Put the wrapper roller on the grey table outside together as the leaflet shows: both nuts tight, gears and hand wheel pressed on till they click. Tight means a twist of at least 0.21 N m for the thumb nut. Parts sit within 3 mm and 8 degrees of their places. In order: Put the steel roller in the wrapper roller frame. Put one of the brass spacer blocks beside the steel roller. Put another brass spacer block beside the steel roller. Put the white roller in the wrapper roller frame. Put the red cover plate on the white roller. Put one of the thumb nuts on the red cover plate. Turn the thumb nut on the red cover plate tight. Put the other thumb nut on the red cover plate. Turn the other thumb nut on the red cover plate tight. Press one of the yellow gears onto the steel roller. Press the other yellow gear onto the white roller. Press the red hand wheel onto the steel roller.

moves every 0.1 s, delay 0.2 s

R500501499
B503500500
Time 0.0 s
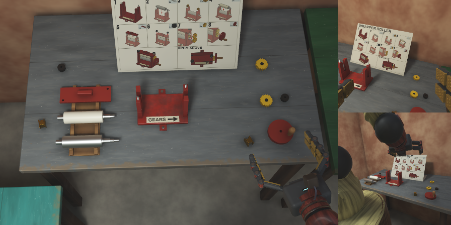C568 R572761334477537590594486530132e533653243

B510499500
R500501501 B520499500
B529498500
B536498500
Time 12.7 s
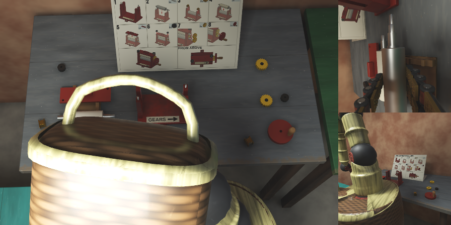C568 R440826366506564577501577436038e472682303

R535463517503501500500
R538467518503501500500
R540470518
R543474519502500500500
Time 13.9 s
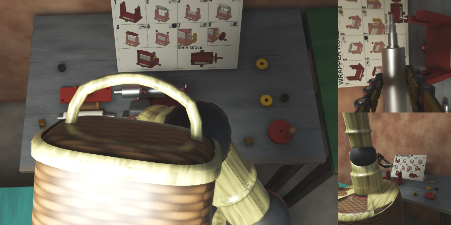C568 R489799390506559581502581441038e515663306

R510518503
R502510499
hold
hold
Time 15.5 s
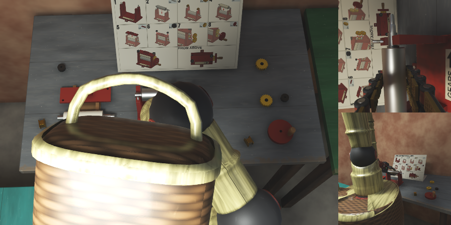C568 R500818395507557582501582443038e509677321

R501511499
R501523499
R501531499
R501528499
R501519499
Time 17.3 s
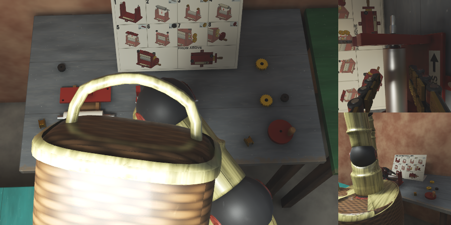C568 R500830392507557582501582443052e502687327

R487478462494506507500
R476485467492508511500
R466492474490510512500
R461496479489510512500
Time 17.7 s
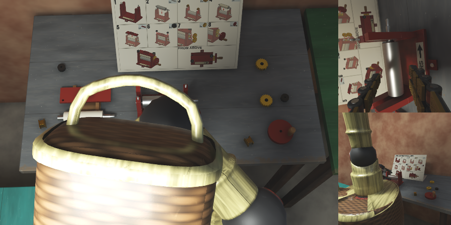C568 R494821377507563577488577437051e504675312

R457498483489511512500
R455499486489511512500
R453499489489511512500
R454500492488512511500
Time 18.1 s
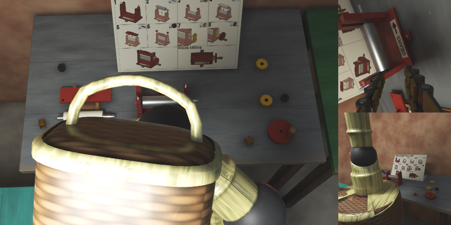C568 R476819370506575566466563431036e501669307

R453501495488512510500
R453501498489512510500
R453501500489513510500
R453501502489514509500
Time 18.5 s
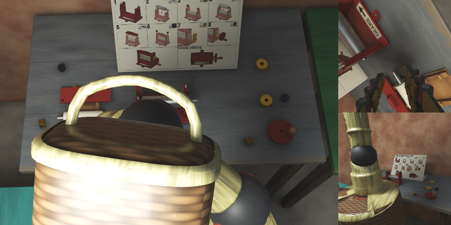C568 R457819368505585552445546430036e494667309

R453502505489514508500
R454503507489514508500
R455504509489514507500
R455504511489514507500
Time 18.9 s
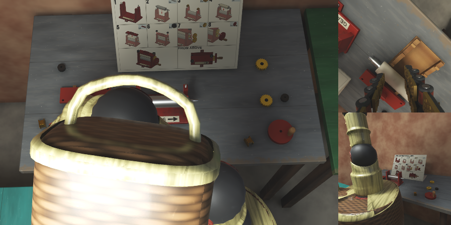C568 R437820369504593537427528438036e483668316

R455505513489514506500
R457505514489514506500
R458507516489515505500
R459508517489515504500
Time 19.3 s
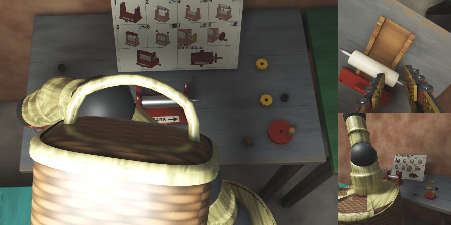C568 R418822375503598521414513451036e474675324

R461511519489515504500
R466514518490514504500
R479516513492510503500
R491515506495507502500
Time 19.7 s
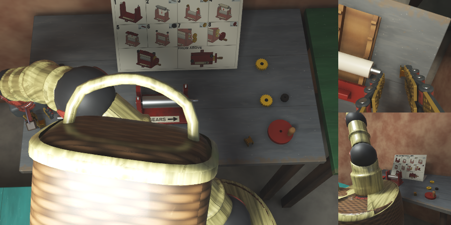C568 R401826383501600505405502470036e464687335

R499509501
R501503500
hold
R501500500500500500500
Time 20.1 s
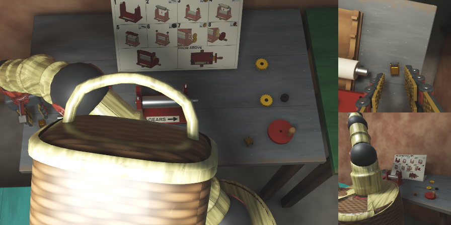C568 R398830385500600500403500476036e462692338

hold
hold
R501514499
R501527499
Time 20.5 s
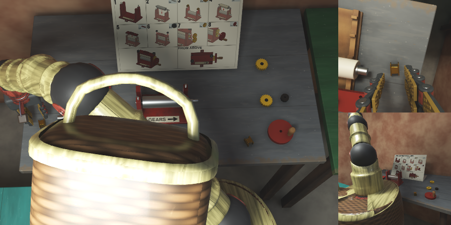C568 R398830385500600500403500476036e462692338

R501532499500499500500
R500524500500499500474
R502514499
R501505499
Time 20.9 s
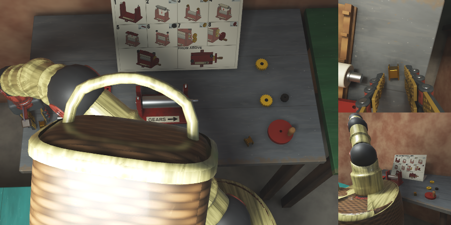C568 R398841385501600500403500475036e458699341

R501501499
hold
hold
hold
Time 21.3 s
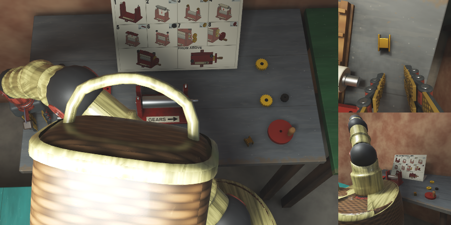C568 R398843385500600500403500475028e458700341

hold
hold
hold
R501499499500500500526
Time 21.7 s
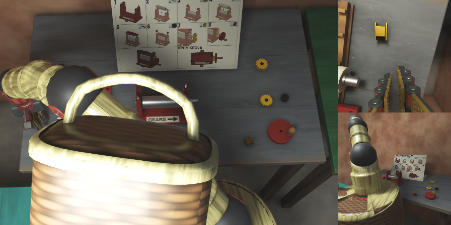C568 R398843385500600500403500475010e458700341

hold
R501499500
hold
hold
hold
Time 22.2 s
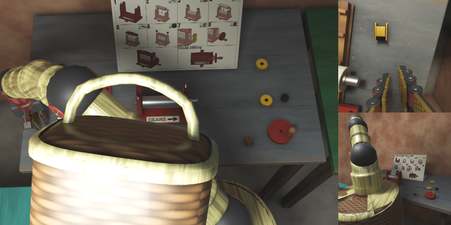C568 R398842385500600500403500475022e458700341

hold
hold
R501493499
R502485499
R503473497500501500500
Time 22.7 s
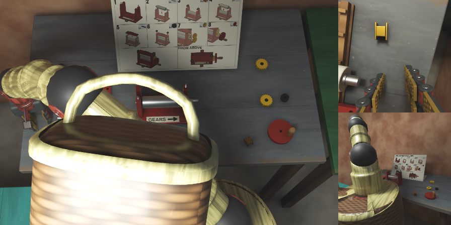C568 R398842385501600500403500475035e458699341

R505466491500502500500
R511468478500504500500
R517478466500505500500
R520490460500505500500
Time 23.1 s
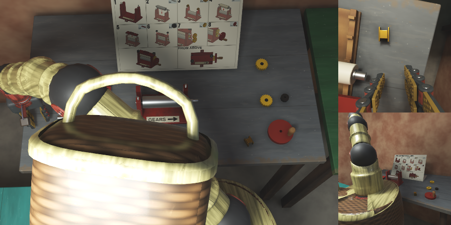C568 R399830382500600500403500477035e463689336

R519500463500504500500
R513509476500503500500
R507513490
R502509498499501500500
